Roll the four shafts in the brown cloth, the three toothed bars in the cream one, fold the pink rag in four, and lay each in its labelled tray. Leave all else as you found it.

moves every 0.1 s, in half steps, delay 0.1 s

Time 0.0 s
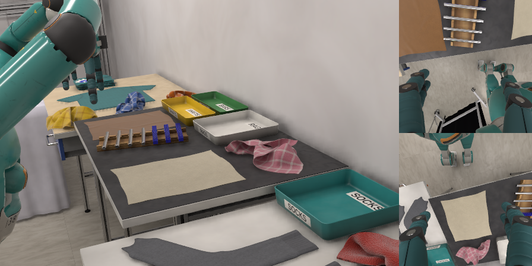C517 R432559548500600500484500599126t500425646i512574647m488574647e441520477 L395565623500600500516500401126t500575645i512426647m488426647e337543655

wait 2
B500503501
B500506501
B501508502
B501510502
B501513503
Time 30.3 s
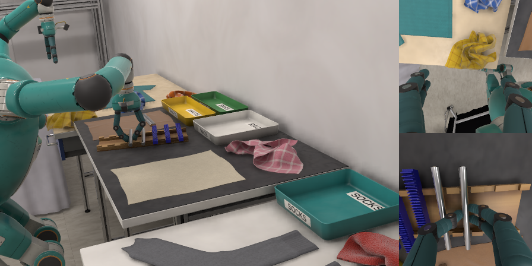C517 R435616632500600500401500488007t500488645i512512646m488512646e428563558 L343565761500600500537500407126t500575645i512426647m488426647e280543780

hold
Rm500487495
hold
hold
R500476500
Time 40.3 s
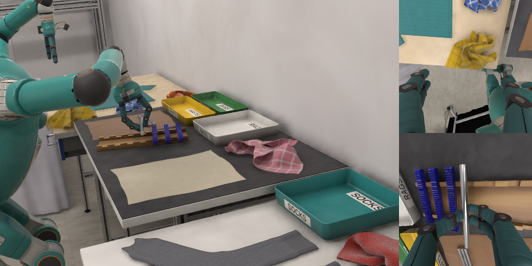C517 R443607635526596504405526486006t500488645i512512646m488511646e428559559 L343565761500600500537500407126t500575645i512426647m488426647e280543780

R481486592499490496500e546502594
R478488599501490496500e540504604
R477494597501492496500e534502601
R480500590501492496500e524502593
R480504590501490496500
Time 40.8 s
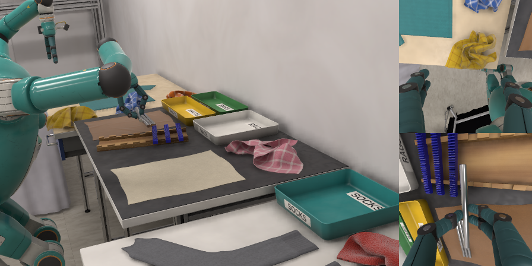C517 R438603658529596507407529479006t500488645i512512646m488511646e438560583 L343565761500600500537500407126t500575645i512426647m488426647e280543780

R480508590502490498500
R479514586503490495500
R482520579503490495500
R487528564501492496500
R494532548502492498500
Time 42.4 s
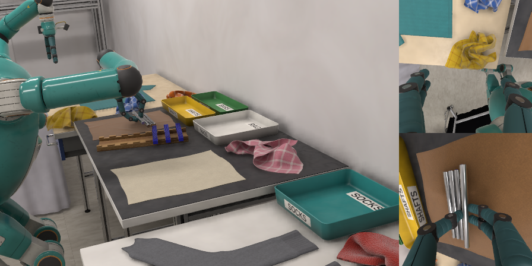C517 R434615689532594512412535468006t500488645i512512646m488511646e440567613 L343565761500600500537500407126t500575645i512426647m488426647e280543780

hold
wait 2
Rt500509496i500493497m500493497
Rt500499500i500499500m500499500
Rt500498500i500501500m500501500
Rt500498500i500503500m500503500
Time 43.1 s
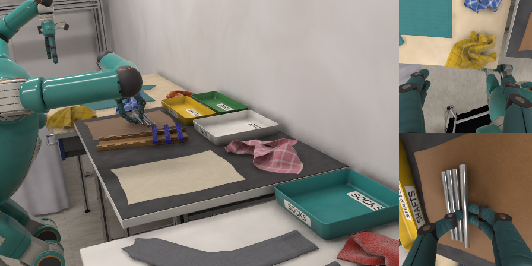C517 R433616689533594512412535468008t500487645i512512646m488512646e440568613 L343565761500600500537500407126t500575645i512426647m488426647e280543780

Rt500497500i500504500m500504500
Rt500495500i500506500m500506500
Rt500495500i500505500m500505500
Rt500496500m500504500
Ri500502500
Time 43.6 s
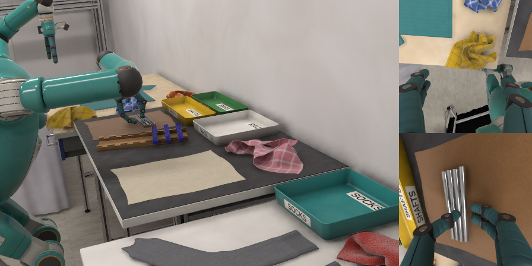C517 R433616689533594512412535468019t500481645i512518646m488518646e440568613 L343565761500600500537500407126t500575645i512426647m488426647e280543780

hold
hold
hold
hold
hold
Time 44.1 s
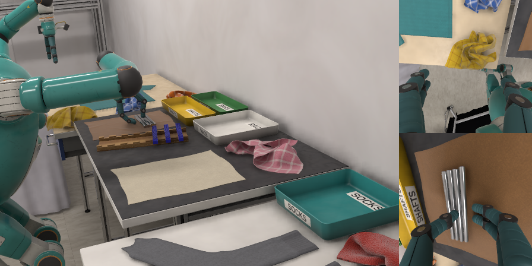C517 R433616689533594512412535468023t500479645i512520646m488520646e440568613 L343565761500600500537500407126t500575645i512426647m488426647e280543780

R498478498
R501456494500500502500
R518452486496500509500
R541462479492500518500
R570472473491500524500
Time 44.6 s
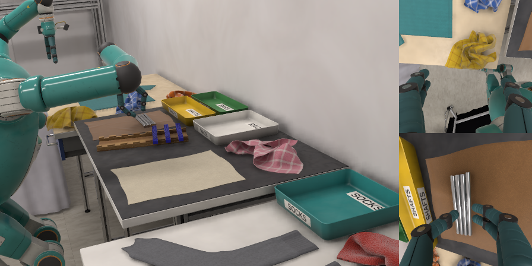C517 R435608687528595510410530467023t500479645i512520646m488520646e440564612 L343565761500600500537500407126t500575645i512426647m488426647e280543780

R590482469491500526500
R593496474491500526500
R584506482489500527500
R563512491492500520500
R542512497495500513500e498496521
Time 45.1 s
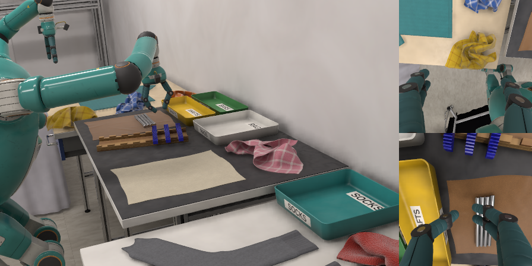C517 R457606681504600502406504466023t500479645i512520646m488520646e441564608 L343565761500600500537500407126t500575645i512426647m488426647e280543780

R522508499e498494511
Re499498504
Le502502500
hold
hold
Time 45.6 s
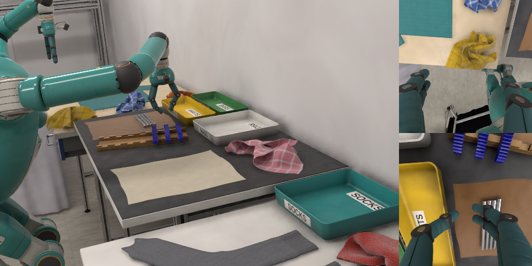C517 R460608681500600500406500466023t500479645i512520646m488520646e440564611 L343565761500600500537500407126t500575645i512426647m488426647e280542779

hold
hold
hold
L502500500
L504502497498500498500
L505504493495502497500
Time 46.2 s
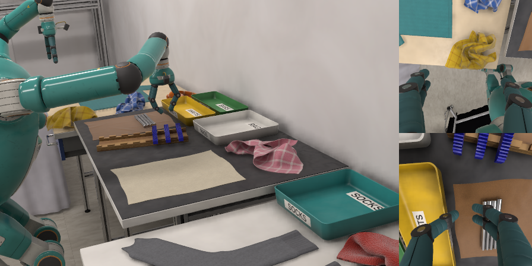C517 R461607681500600500406500466023t500479645i512520646m488520646e441565611 L343565761500600500537500407126t500575645i512426647m488426647e280543780

L506504491493502495500
L510506490491502496500e501508504
L514506487489502494500e503510505
L515506483486504493500e501510504
L516508480486504491500e498510502
